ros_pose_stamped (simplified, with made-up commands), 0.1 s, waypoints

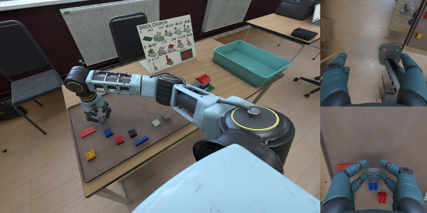R 561 -104 61, 8 -2 -100, -21 -98 0, 23, tips 18 -19 131, 19 19 131, -19 22 132, -19 -22 132. L 397 340 314, 0 0 -100, 0 -100 0, 112, tips 19 66 131, 19 -66 131, -19 -66 131, -19 66 131. Head -44 50. Camera 109 -52 556, 46 -45 -77, -70 -72 0
right_pose: {position: {x: 0.5614, y: -0.1035, z: 0.0606}, orientation: {x: 0.993, y: -0.107, z: 0.040, w: 0.006}}
right_gripper: {position: 0.0226}
right_thumb: {thumb_x: 0.0182, thumb_y: -0.0195, thumb_z: 0.1311}
right_index: {index_x: 0.0186, index_y: 0.0193, index_z: 0.1311}
right_middle: {middle_x: -0.0186, middle_y: 0.0220, middle_z: 0.1323}
right_ring: {ring_x: -0.0186, ring_y: -0.0220, ring_z: 0.1323}
left_pose: {position: {x: 0.3969, y: 0.3396, z: 0.3140}, orientation: {x: 1.000, y: 0.000, z: -0.001, w: 0.001}}
left_gripper: {position: 0.1117}
left_thumb: {thumb_x: 0.0186, thumb_y: 0.0661, thumb_z: 0.1310}
left_index: {index_x: 0.0186, index_y: -0.0661, index_z: 0.1310}
left_middle: {middle_x: -0.0186, middle_y: -0.0661, middle_z: 0.1310}
left_ring: {ring_x: -0.0186, ring_y: 0.0661, ring_z: 0.1310}
head: {pan: -0.769, tilt: 0.873}

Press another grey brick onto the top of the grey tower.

right_pose: {position: {x: 0.5615, y: -0.1106, z: 0.0656}, orientation: {x: 0.993, y: -0.107, z: 0.040, w: 0.006}}
right_gripper: {position: 0.0216}
right_thumb: {thumb_x: 0.0183, thumb_y: -0.0196, thumb_z: 0.1315}
right_index: {index_x: 0.0186, index_y: 0.0194, index_z: 0.1316}
right_middle: {middle_x: -0.0186, middle_y: 0.0129, middle_z: 0.1293}
right_ring: {ring_x: -0.0186, ring_y: -0.0129, ring_z: 0.1293}
left_pose: {position: {x: 0.3969, y: 0.3390, z: 0.3144}, orientation: {x: 1.000, y: 0.006, z: -0.001, w: 0.001}}
head: {pan: -0.756, tilt: 0.874}
